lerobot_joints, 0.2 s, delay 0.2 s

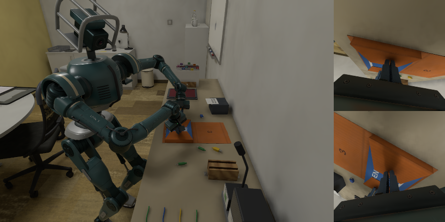R joints 62 2 -76 82 -115 73 103, 420 152 818, 1 42 -91, -47 -80 -37, 4. L joints 47 84 -73 116 -75 39 128, 384 272 817, 25 -57 -78, 92 38 1, 3. Torso joints 347. Base. Camera 762 -697 1435, -39 79 -47, 90 43 -2
{"right_j1.pos": 61.5, "right_j2.pos": 1.7, "right_j3.pos": -76.5, "right_j4.pos": 82.4, "right_j5.pos": -114.5, "right_j6.pos": 73.4, "right_j7.pos": 103.2, "right_grip.pos": 4, "left_j1.pos": 47.4, "left_j2.pos": 83.6, "left_j3.pos": -73.2, "left_j4.pos": 116.3, "left_j5.pos": -74.7, "left_j6.pos": 39.4, "left_j7.pos": 128.0, "left_grip.pos": 3, "t1.pos": 347.3, "forward.pos": 0.0, "left.pos": 0.0, "turn_left.pos": 0.0}

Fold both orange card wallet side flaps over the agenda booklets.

{"right_j1.pos": 63.3, "right_j2.pos": 3.5, "right_j3.pos": -81.2, "right_j4.pos": 90.1, "right_j5.pos": -121.8, "right_j6.pos": 72.3, "right_j7.pos": 99.8, "right_grip.pos": 8, "left_j1.pos": 47.3, "left_j2.pos": 83.9, "left_j3.pos": -73.2, "left_j4.pos": 116.2, "left_j5.pos": -74.7, "left_j6.pos": 39.6, "left_j7.pos": 127.8, "left_grip.pos": 6, "t1.pos": 347.0, "forward.pos": -0.2, "left.pos": -0.1, "turn_left.pos": 0.0}
